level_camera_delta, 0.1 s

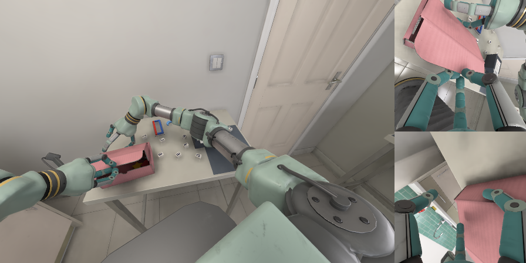R -386 450 418, -66 70 -28, 63 31 -72, 96, tips 0 -56 147, 49 27 146, -48 28 147. L -287 388 247, 19 70 68, 8 -71 70, 4, tips 0 12 147, 7 -5 146, -9 -5 147. Base. Camera 1411, 0 66 75, 100 0 0

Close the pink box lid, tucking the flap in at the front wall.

R500501497498501499501t500500500i494511499m500500500 L499503503504500502506t500500501i509512500m500500500 B500500500
